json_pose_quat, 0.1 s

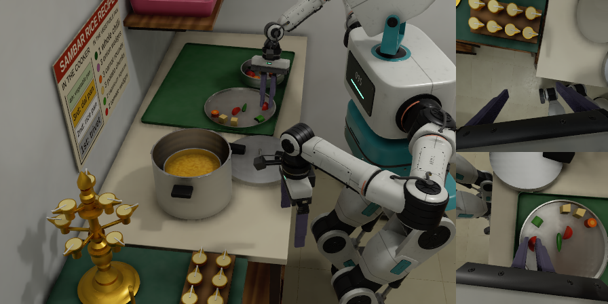R 302 -438 35, 15 30 -94, 89 -45 0, 19. L 390 275 158, 0 0 -100, 0 -100 0, 128. Base. Camera 684 1256 1190, -11 -78 -62, -99 16 -3
{"right": {"position": [0.302, -0.438, 0.035], "rotation": [0.091, -0.840, -0.514, -0.146], "gripper": 0.019}, "left": {"position": [0.390, 0.275, 0.158], "rotation": [0.000, 1.000, 0.000, 0.000], "gripper": 0.128}, "base": [0.000, 0.000, 0.000]}

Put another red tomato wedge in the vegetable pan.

{"right": {"position": [0.295, -0.472, 0.063], "rotation": [0.091, -0.840, -0.514, -0.147], "gripper": 0.017}}
